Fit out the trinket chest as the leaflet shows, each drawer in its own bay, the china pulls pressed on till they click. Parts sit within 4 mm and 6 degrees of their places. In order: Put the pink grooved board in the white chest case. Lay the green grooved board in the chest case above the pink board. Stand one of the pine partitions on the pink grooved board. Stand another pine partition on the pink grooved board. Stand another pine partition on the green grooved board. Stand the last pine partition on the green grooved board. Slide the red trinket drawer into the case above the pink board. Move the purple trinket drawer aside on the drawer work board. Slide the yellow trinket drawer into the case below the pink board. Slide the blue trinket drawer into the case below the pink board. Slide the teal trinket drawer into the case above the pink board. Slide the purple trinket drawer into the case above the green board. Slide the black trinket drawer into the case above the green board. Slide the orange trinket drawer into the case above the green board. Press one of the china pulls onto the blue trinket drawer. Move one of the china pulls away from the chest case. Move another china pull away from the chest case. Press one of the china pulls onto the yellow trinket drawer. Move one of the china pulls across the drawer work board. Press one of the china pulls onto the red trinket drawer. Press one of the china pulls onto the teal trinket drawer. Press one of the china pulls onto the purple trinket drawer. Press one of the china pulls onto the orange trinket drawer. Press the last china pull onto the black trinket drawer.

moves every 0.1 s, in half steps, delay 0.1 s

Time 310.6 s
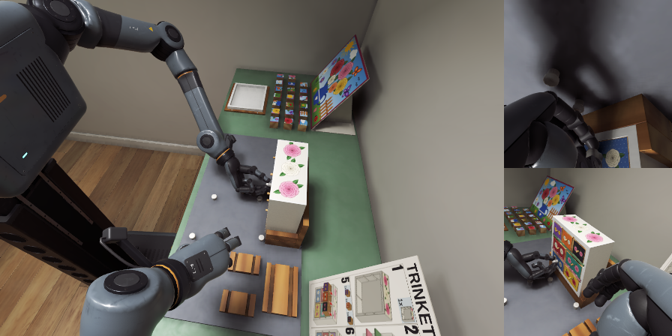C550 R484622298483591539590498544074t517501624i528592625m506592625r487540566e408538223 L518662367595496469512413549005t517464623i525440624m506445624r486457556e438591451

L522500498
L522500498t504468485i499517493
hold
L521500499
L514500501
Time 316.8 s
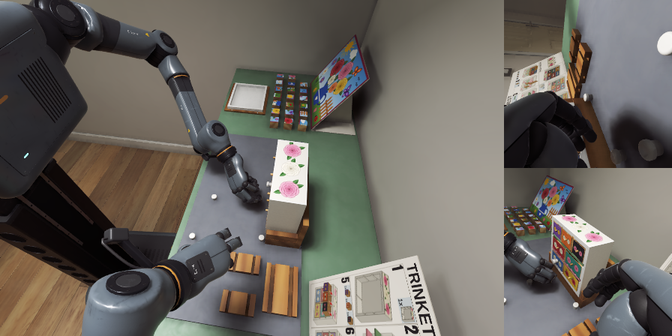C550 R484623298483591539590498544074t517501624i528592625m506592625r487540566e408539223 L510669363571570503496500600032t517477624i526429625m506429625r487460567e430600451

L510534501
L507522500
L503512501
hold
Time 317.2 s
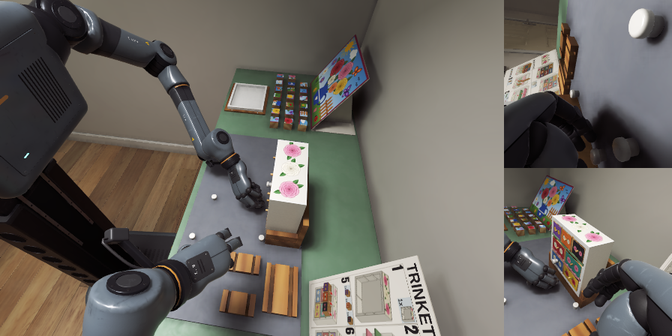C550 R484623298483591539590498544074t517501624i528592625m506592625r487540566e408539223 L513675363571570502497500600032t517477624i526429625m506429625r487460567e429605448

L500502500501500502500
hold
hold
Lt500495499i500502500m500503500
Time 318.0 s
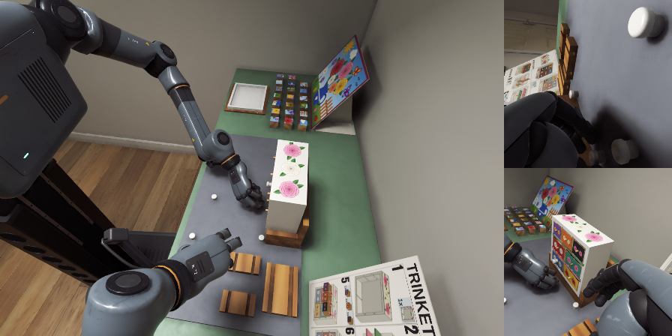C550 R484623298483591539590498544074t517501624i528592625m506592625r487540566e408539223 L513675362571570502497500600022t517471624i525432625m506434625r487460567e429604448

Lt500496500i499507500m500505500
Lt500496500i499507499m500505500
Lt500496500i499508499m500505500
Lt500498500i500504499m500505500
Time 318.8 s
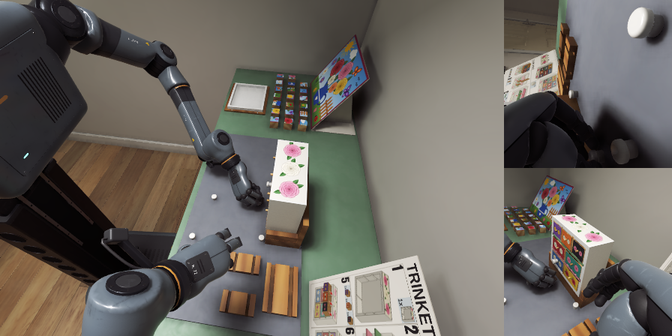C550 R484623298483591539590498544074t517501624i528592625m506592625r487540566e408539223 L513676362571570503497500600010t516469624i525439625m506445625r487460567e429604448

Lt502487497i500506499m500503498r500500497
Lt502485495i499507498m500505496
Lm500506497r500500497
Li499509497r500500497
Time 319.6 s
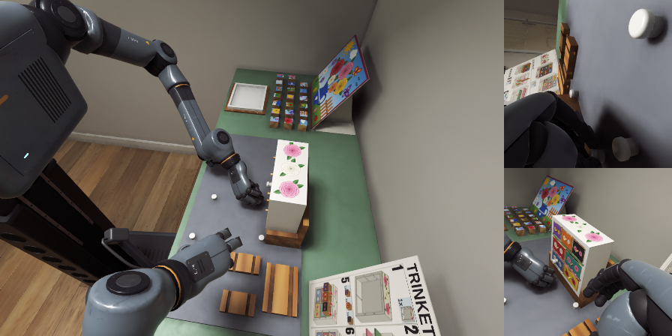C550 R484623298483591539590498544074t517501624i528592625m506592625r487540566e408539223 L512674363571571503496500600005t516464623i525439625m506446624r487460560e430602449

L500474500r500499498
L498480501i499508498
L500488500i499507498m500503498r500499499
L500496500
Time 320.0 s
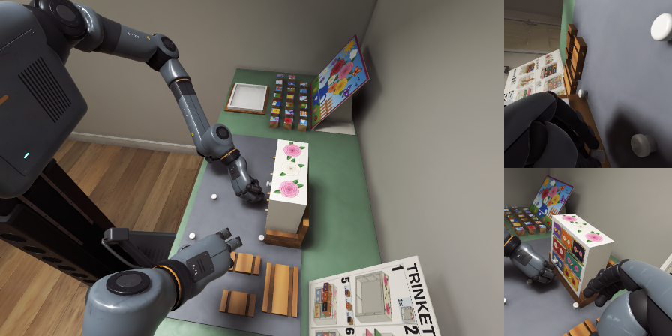C550 R484623298483591539590498544074t517501624i528592625m506592625r487540566e408539223 L512669363571570503496500600006t516465623i525440625m506446624r487459558e432599451

Lr500499499
hold
L497496499500498500500
L483482492496490498500
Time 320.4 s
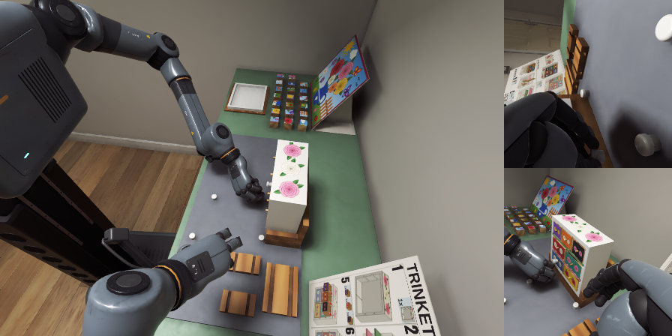C550 R484623298483591539590498544074t517501624i528592625m506592625r487540566e408539223 L512669363571571503496500600006t516465623i525440625m506446624r486458557e432599451

L464468480492480495500e472520503
L446472470490470495500e454544493
L439488465489464493500e436570476
L443516469489466493500t502491497i499508497m500504498e432578462
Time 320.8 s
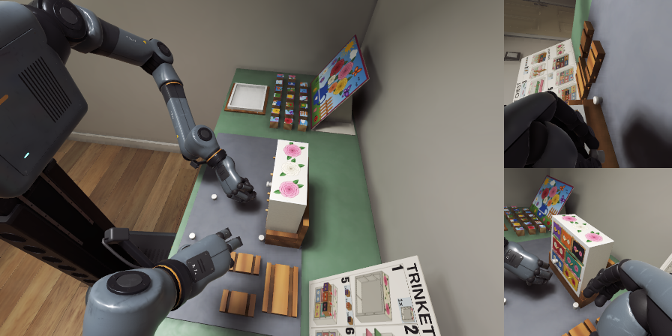C550 R484623298483591539590498544074t517501624i528592625m506592625r487540566e408539223 L500665356572568514473509596006t516465623i525440625m506446624r486458557e422608449

L458536477491474494500t502489497i499509497
L477544486495484496500t502488497m500505498
L492536495t502490497m500504498
L497522499t502492498i499507498m500503498
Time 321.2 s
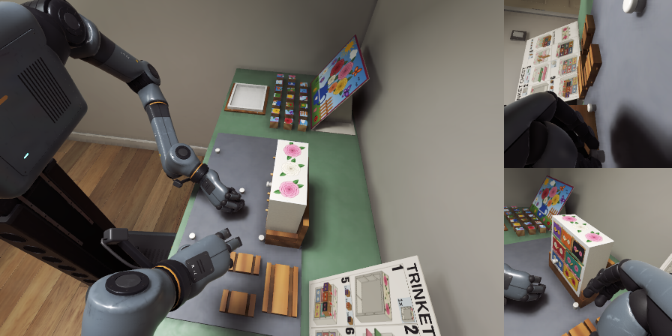C550 R484623298483591539590498544074t517501624i528592625m506592625r487540566e408539223 L496672354572567519463512592005t516464623i525440625m506446624r486458557e412619442

hold
hold
Lt501492498
L500500500
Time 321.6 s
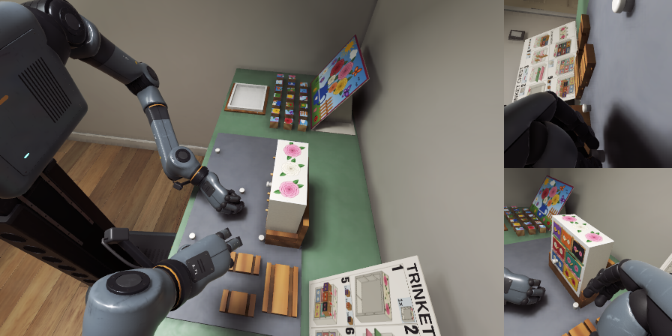C550 R484623298483591539590498544074t517501624i528592625m506592625r487540566e408539223 L496673354572567519464512592006t517465623i525439625m506446624r486458557e412619442

L500504500499500503500
L500506500499500506500
L500508500497500507500
L501508502497500507500
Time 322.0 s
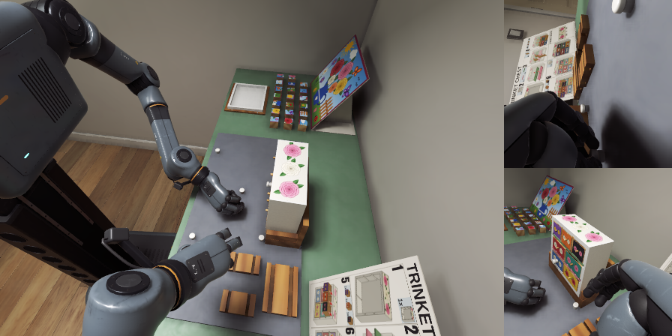C550 R484623298483591539590498544074t517501624i528592625m506592625r487540566e408539223 L496674354569570518463512592006t517465623i525439625m506446624r486458557e413619442

L501508502
L500506500
hold
hold
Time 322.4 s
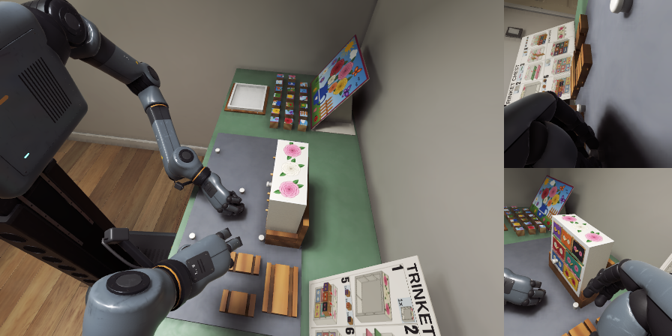C550 R484623298483591539590498544074t517501624i528592625m506592625r487540566e408539223 L496676354568571518463512592006t517465623i525439625m506446624r486458557e413619442

L498500501t500494498i499506498m500502499
Lt500498500i500502500m500501500
Lt500501500i500499500m500499500
Lt500501500i500499500m500499500
Lt500502500i500498500m500498500
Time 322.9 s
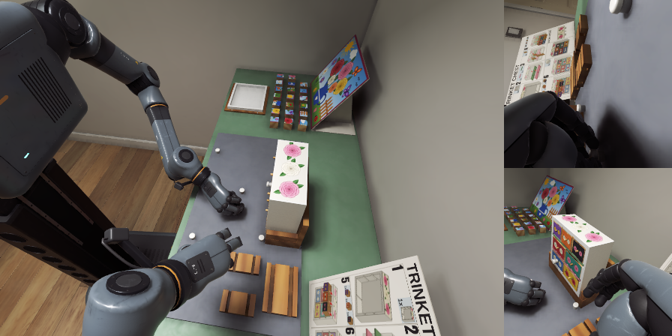C550 R484623298483591539590498544074t517501624i528592625m506592625r487540566e408539223 L496676354568571518463512592008t516466624i525438626m506445625r486458557e413619442

Lt500502500i500498500m500497500
Lt501506500i500495500m500492500r500501502
Lt501511500i501491499m500487500r500501505
Li501493499m500488500r500501505
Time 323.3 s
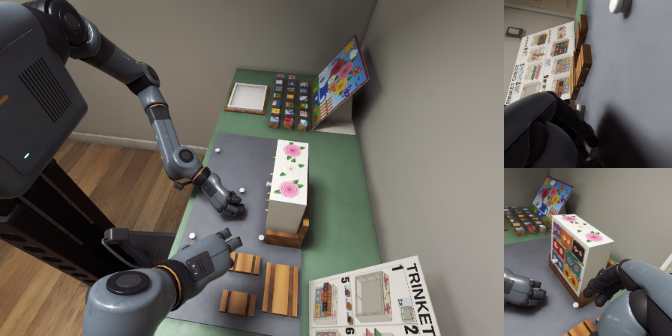C550 R484623298483591539590498544074t517501624i528592625m506592625r487540566e408539223 L496676354568571518463512592017t517470624i525434625m506439624r487458558e413619442

Lr500501506
Lt500502500r500501505
hold
Lr500500502
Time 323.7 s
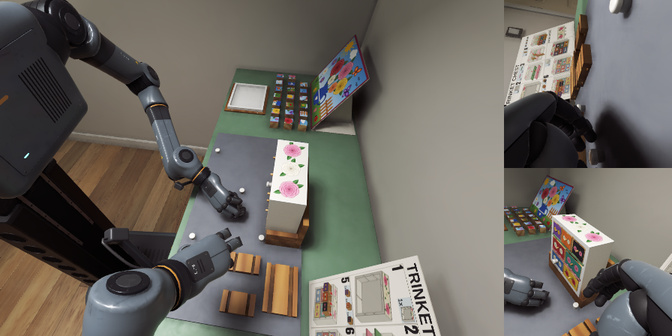C550 R484623298483591539590498544074t517501624i528592625m506592625r487540566e408539223 L496676354568571518463512592032t517478624i526429625m506429625r487460565e413619442

L500492500
L500484500r500500501
L500474500
L500466500
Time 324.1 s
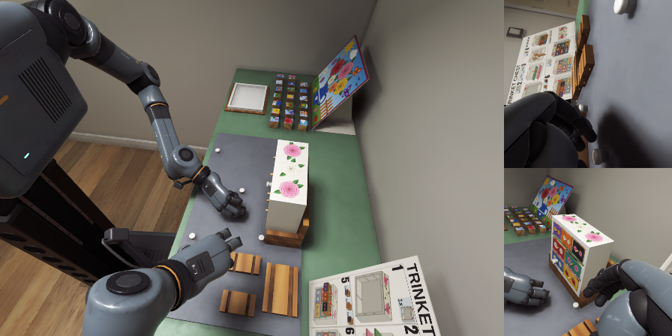C550 R484623298483591539590498544074t517501624i528592625m506592625r487540566e408539223 L496673354568571518463512592033t517478624i526429625m506429625r487460567e413618443

L499462498
L500462500
L500470500
L500480500
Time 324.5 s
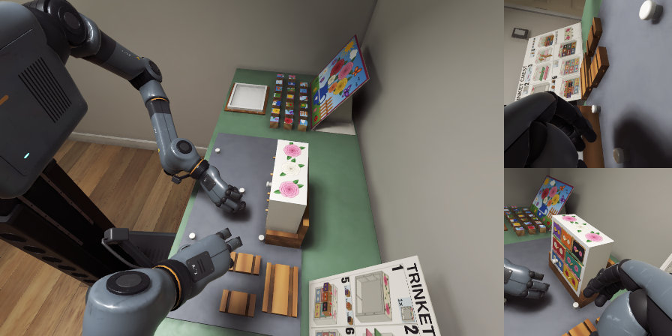C550 R484623298483591539590498544074t517501624i528592625m506592625r487540566e408539223 L496665354568571518463512592033t517478624i526429625m506429625r487460567e415615445

hold
hold
L500500500
hold
L498498497
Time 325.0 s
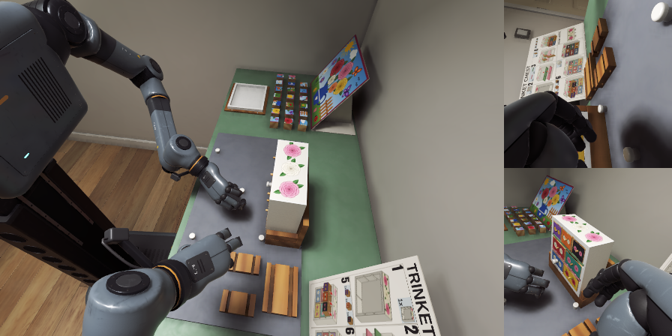C550 R484623298483591539590498544074t517501624i528592625m506592625r487540566e408539223 L496663354568571518463512592033t517478624i526429625m506429625r487460567e416615446

L495490480503508501500e521490499
L492482460506518501500
L504484439510526501500
L521492424513530502500
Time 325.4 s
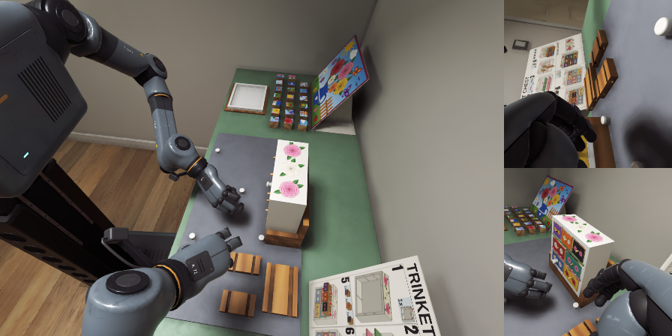C550 R484623298483591538590498544074t517501624i528592625m506592625r487540566e408538223 L495661346570570513474508596033t517478624i526429625m506429625r487460567e423612444

L544504423511530503500
L560514430508528502500
L558518445506520501500
L548518463504514500500
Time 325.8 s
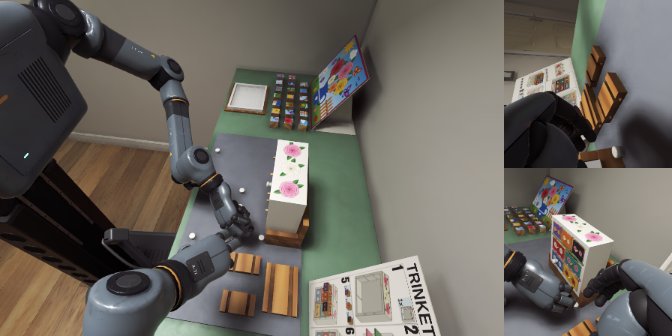C550 R484623298483591539590498544074t517501624i528592625m506592625r487540566e408538223 L506663330571570504493501600033t517478624i526429625m506429625r487460567e439609432

L528510480
hold
hold
hold
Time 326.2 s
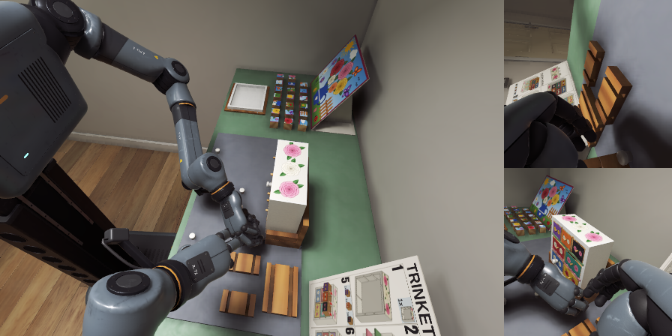C550 R484623298483591539590498544074t517501624i528592625m506592625r487540566e408538223 L510664328571570503496499600033t517478624i526429625m506429625r487460567e442608429

L504516502
L511534503
L513542502
L513542502498502501500
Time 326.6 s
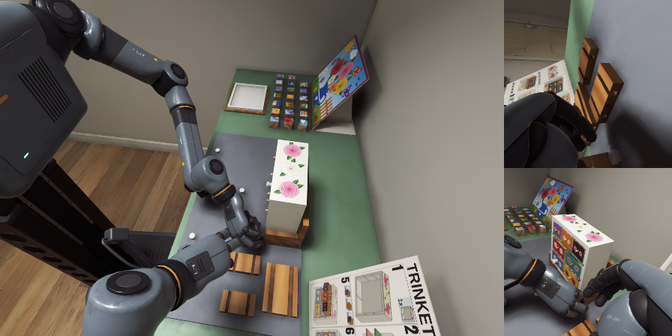C550 R484623298483591539590498544074t517501624i528592625m506592625r487540566e408538223 L512670328571570503496500600033t517478624i526429625m506429625r487460567e440611427

L508534502
L506524501500500500500
L503512501
hold
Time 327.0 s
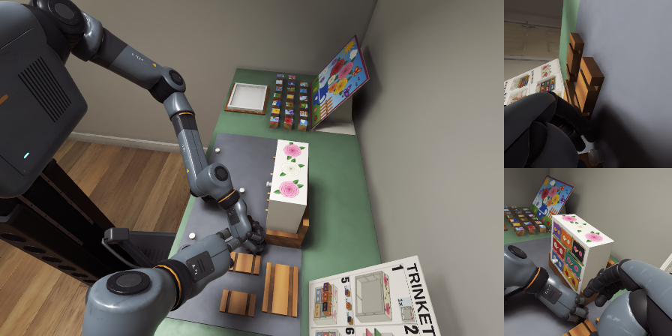C550 R484623298483591539590498544074t517501624i528592625m506592625r487540566e408538223 L513676328571570502497500600032t517478624i526429624m506429625r487460567e439613424

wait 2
Lt500494500i500504500m500505500
hold
Lt500495500m500505500
Lt500496500i500505500m500505500
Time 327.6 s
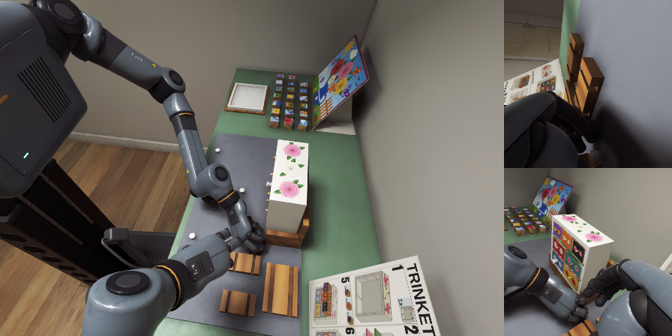C550 R484623298483591539590498544074t517501624i528592625m506592625r487540566e408538223 L513676328571570502497500600025t517473624i526431625m506433625r487460567e439613424

Lt500496500m500501500
Lt500496500i500505500
Lt500495500i499506500m500499500
Lt500495500i499506500
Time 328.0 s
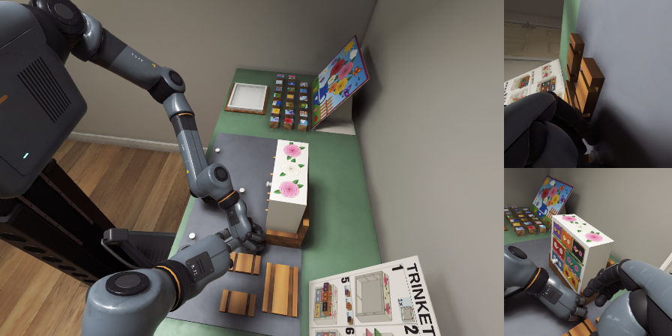C550 R484623298483591539590498544074t517501624i528592625m506592625r487540566e408538223 L513676328571570502497500600018t517468624i525434625m506434625r487460567e439613424

Lt500495500i499507500
Lt500495500i499508499
Lt500498499i500504498m500502499
Lt501493497i500506497m500504498r500500499
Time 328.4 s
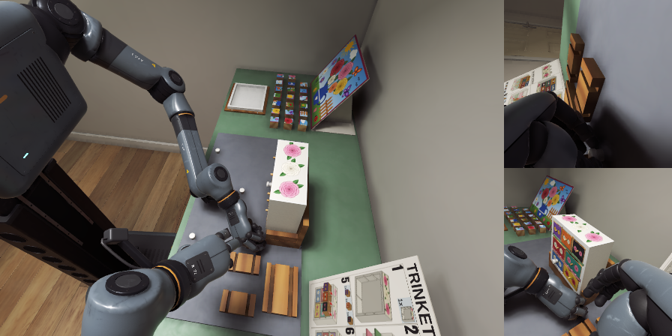C550 R484623298483591539590498544074t517501624i528592625m506592625r487540566e408538223 L513676328571570502497501600012t517465624i525438626m506434625r487460567e439613424

Lt502488496i499507498m500506498r500500497
Lt502487496i499509498m500506498
Lr500500497
Li499509497r500500497
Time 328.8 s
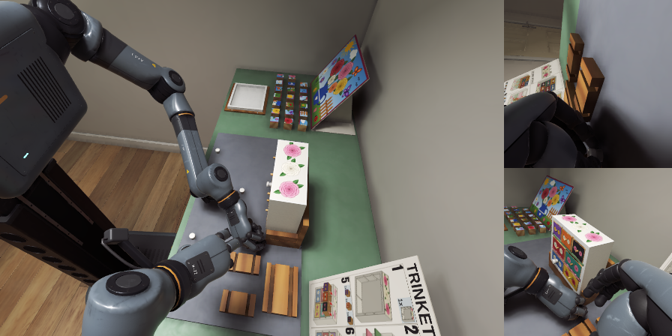C550 R484623298483591539590498544074t517501624i528592625m506592625r487540566e408538223 L513676328571570502497500600009t516462623i525438625m506436624r487460564e439613424

L502500503r500500497
L502494503r500500497
L505484504
L505474504t504490497r500499497
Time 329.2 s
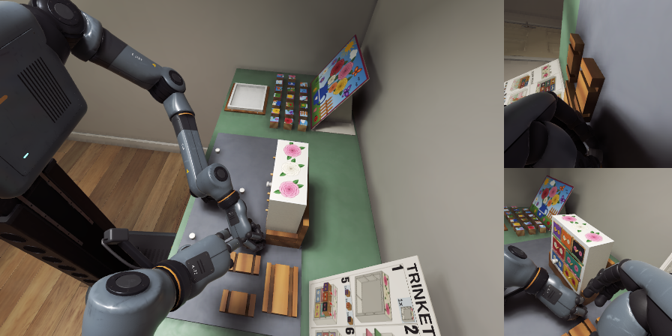C550 R484623298483591539590498544074t517501624i528592625m506592625r487540566e408539223 L513675328571571502497500600008t516462623i525438625m506436624r487460560e440612425

L502472503
L502476503t503494498i499508497m500503499
L503482505
L502488503
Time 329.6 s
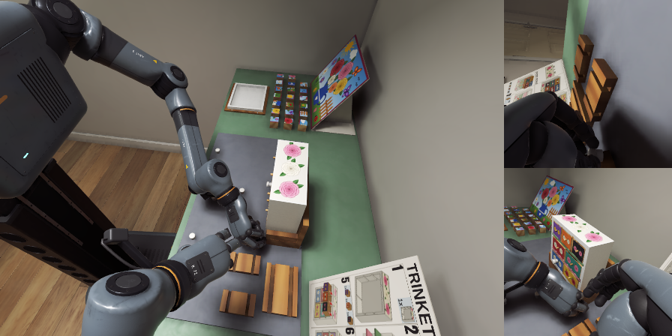C550 R484623298483591539590498544074t517501624i528592625m506592625r487540566e408538223 L513670328571571502497500600009t516463623i525439625m506436624r487459558e441610427

hold
Lt503494498i499506498m500502499r500499500
Lt503495499i500505499m500502500r500500501
L490496511499502498500
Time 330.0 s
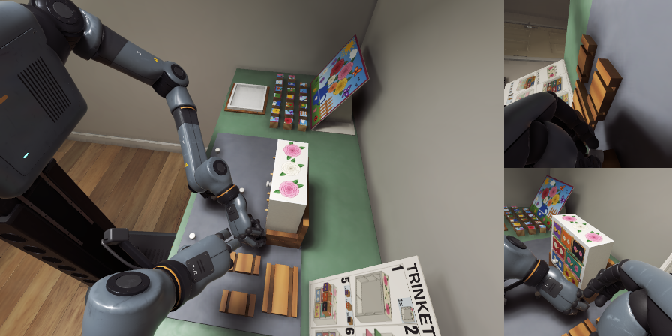C550 R484623298483591539590498544074t517501624i528592625m506592625r487540566e408538223 L513669328571571502497500600010t517463623i525439625m506435624r487458558e442610427

L469494526496508498500r500501502e485492540
L447494540494514499500t501495498m500504498r500500502e470490561
L429492549492518498500t501494498i499507498m500503499e448494572
L428498547492516498500r500500501e441498565
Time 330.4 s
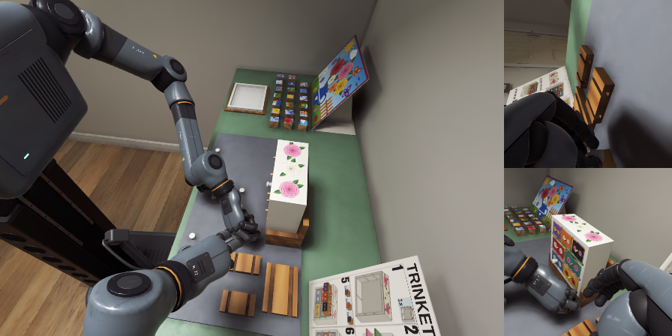C550 R484623298482591539590498544074t517501624i528592625m506592625r487540566e408539223 L505668334571570495505503600009t517463623i525438625m506438624r487459560e435608439

L443510537493514497500
L464520522496510498500
L485526509
L497522502
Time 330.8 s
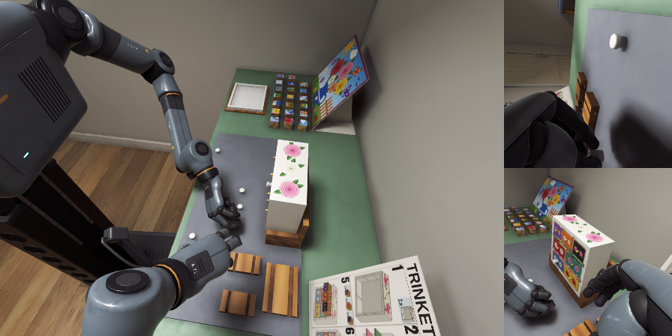C550 R484622298483591539590498544074t517501624i528592625m506592625r487540566e408539223 L494671341572568485514507599008t517463623i525439625m506439624r487459561e425610445

L500512500t502495499r500500499
hold
Li500506499r500499499
Lt500495499r500499499
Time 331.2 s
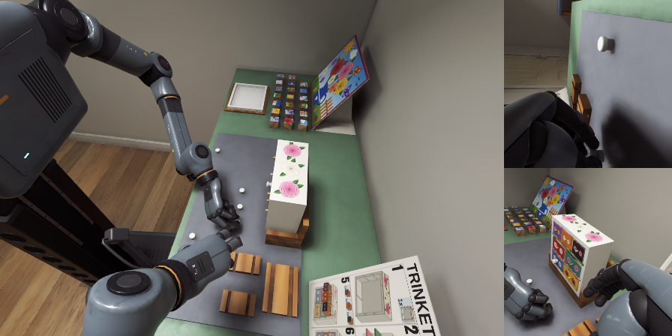C550 R484623298483591539590498544074t517501624i528592625m506592625r487540566e408539223 L494673341572568485514507599003t518461623i524443624m506439624r487459560e425611444

Lt499497499i500501500m500501500
Lt499496498i500502499m500502499r500500498
Lt499500501i500504500m500503501r500502508
Li500503501m500503501
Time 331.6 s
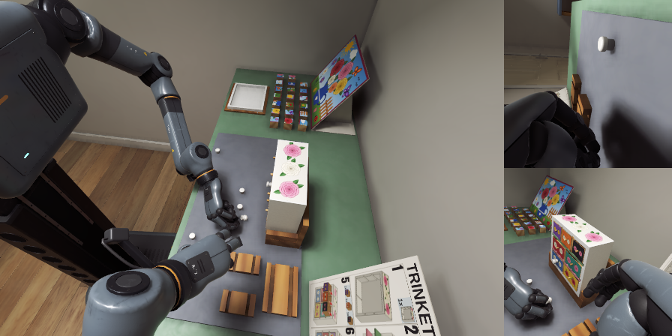C550 R484623298483591539590498544074t517501624i528592625m506592625r487540566e408539223 L494673341572568485514507599000t517457622i524445624m506440623r487458559e425611444

Li500504500m500503501
Lt500499500m500505500
Lt500498500m500505500
Lm500505500
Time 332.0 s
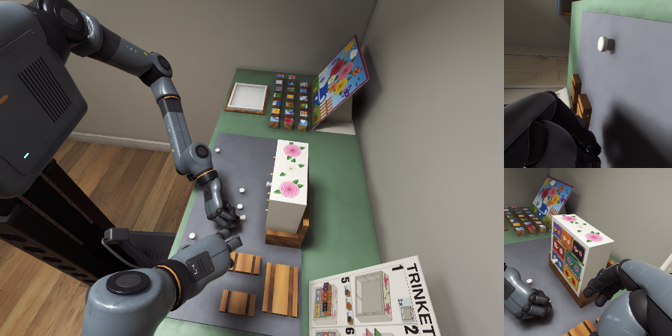C550 R484623298483591539590498544074t517501624i528592625m506592625r487540566e408539223 L494673341572568485514507599000t517460624i524447625m506445625r487460567e425611444

Lt501495498i500503499m500501499r500500499
Lt501495498i500504499m500500499r500500497
hold
Lr500500497
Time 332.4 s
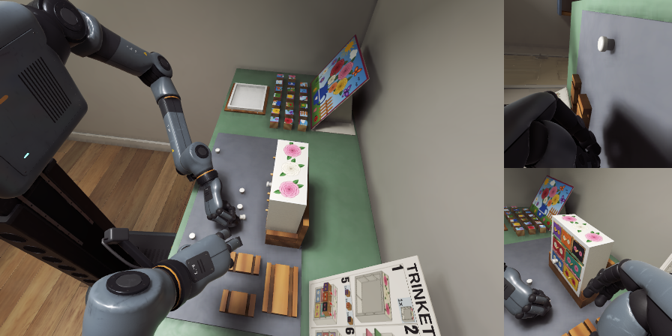C550 R484623298483591539590498544074t517501624i528592625m506592625r487540566e408539223 L494673341572568485514507599000t517458623i524447625m506447624r487460565e425611444

Lr500500498
Lr500499498
Lr500499498
hold
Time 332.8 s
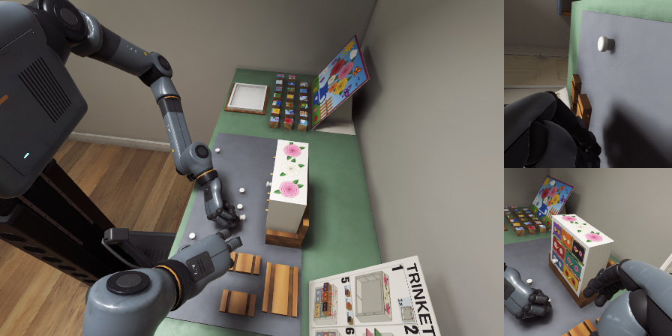C550 R484623298483591539590498544074t517501624i528592625m506592625r487540566e408539223 L494673341572568485514507599000t517458623i524447625m506447624r487459562e425611444

hold
L498504501498500501500
hold
L498502501t500496499i500503499
hold
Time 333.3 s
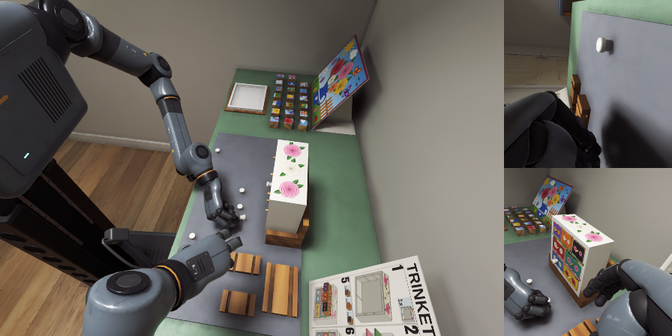C550 R484623298483591539590498544074t517501624i528592625m506592625r487540566e408539223 L494674341571568485514507599000t517458623i524447625m506447624r487459561e424612444

L500498500
L497484499500498500500t500500499i500499500m500497501r500500501
L494464499499496503500t500510500i501490500m500490501r500501503
L494438499497490507500t500517500i501486500m500485500r500501505
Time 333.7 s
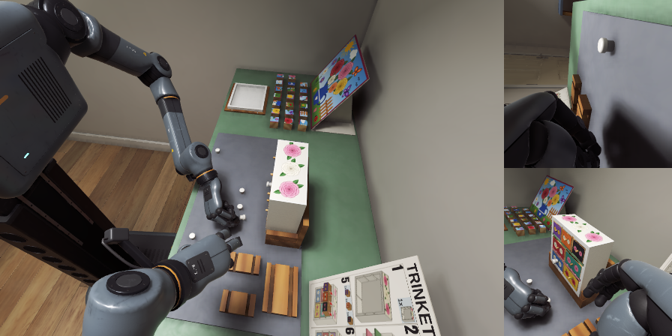C550 R484623298483591539590498544074t517501624i528592625m506592625r487540566e408539223 L493671341571569486513508599000t516459623i524446625m506445624r487459562e425610446

L497418502494482509500t501516501i501485500m500487500
L500404504491472515500
L504402510487462520500t500504500r500500501
L506410513486454523500
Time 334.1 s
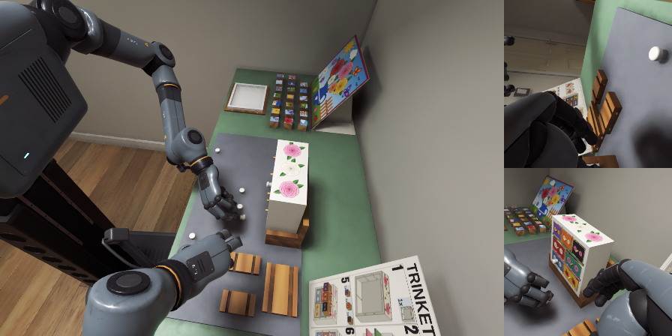C550 R484623298483591539590498544074t517501624i528592625m506592625r487540566e408539223 L493653342566574493495514599028t517475624i526431625m506431624r487460566e428603450

L509424515485452526500
L510438513484452527500e510504489
L511456514484450524500e508512483
L509474515484450524500
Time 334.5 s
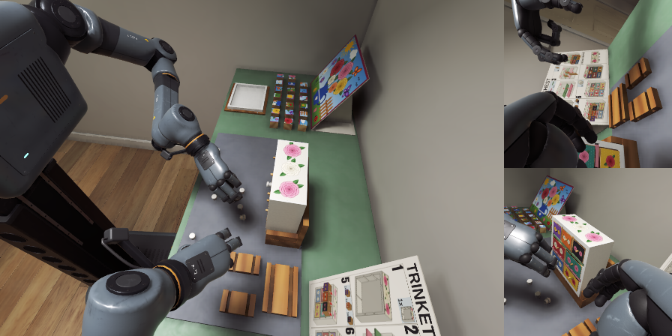C550 R484623298483591539590498544074t517501624i528592625m506592625r487540566e408539223 L494638345551586505457521588030t517476624i526430625m506430625r487460567e430603448

L509490515485450526500
L511508517485452526500
L511524517485452526500
L511542517485450526500
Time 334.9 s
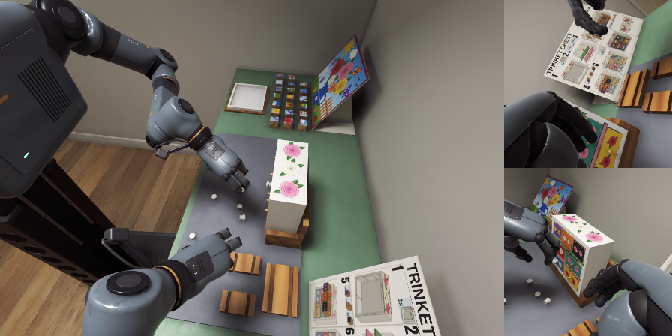C550 R484623298483591539590498544074t517501624i528592625m506592625r487540566e408539223 L496638349530595509424518563030t517476624i526430625m506430625r487460567e429610442

L511558517484452524500
L509574518486454523500
L508584516488458522500e479528473
L508580514489466516500e483522480
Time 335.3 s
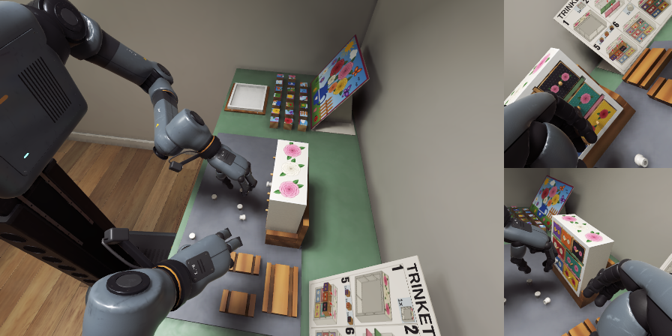C550 R484623298483591539590498544074t517501624i528592625m506592625r487540566e408538223 L497652353509600505405507530030t517476624i526430625m506430625r487460567e424618435

L506568510491476512500
L501542506495486508500
hold
hold
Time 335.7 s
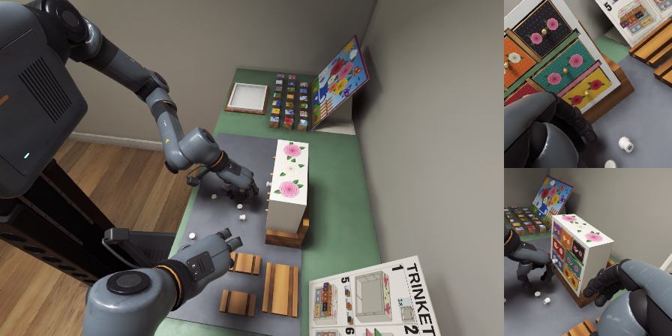C550 R484623298483591539590498544074t517501624i528592625m506592625r487540566e408539223 L498664355500600500401500514030t517476624i526430625m506430625r487460567e422621433

L499500498
hold
L502512499
L502528499
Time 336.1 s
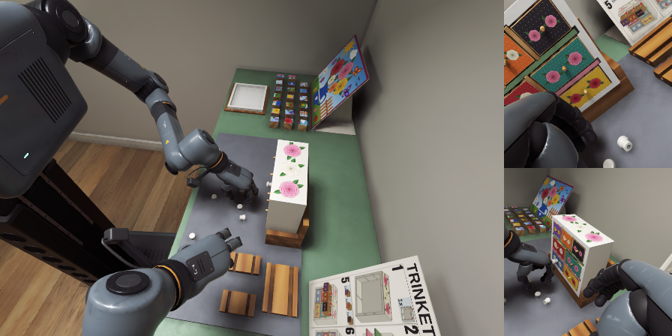C550 R484623298483591539590498544074t517501624i528592625m506592625r487540566e408539223 L498664354500600500401500514030t517476624i526430625m506430625r487460567e422621432

L500540500
L498544501
L498540501
L500528500
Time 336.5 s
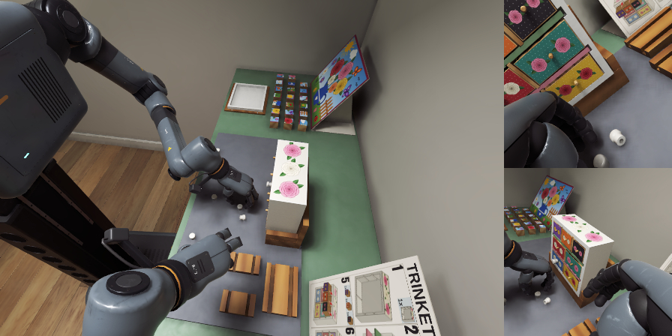C550 R484623298483591539590498544074t517501624i528592625m506592625r487540566e408539223 L498673354500600501401500514030t517476624i526430625m506430625r487460567e420622431

L500514500
hold
hold
Lt500497500i500503499m500502500
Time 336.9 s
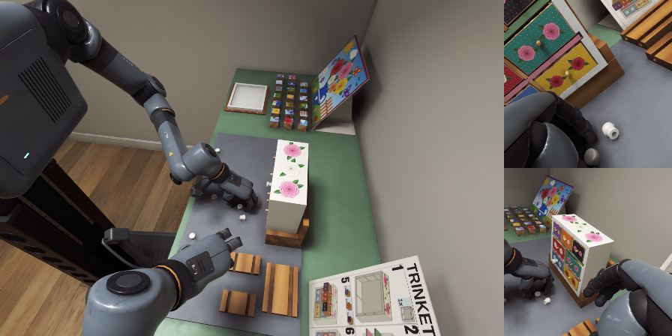C550 R484623298483591539590498544074t517501624i528592625m506592625r487540566e408539223 L498676354500600500401500514029t517476624i526430625m506430625r487460567e420622431

Lt500494500i499507499m500505500
hold
Lt500495500m500505500
Lt500496500i500504500m500505500
Lt500496500m500505500
